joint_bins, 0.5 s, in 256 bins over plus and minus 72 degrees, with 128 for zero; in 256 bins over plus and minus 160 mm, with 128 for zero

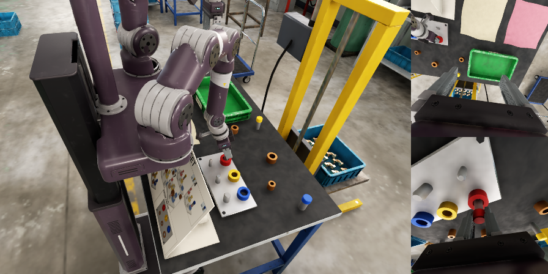R joints -44 60 32 94 41 -25 15, 350 5 871, 33 -6 -94, 20 98 1, 25. L joints 23 2 16 110 0 53 -23, 358 316 1258, 0 0 -100, 0 100 0, 94. Torso joints 896. Base. Camera -13 -615 1660, 27 66 -70, 94 -33 5

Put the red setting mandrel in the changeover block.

128 128 128 128 128 128 128 127 125 131 130 127 128 124 130 255 128 128 128 128
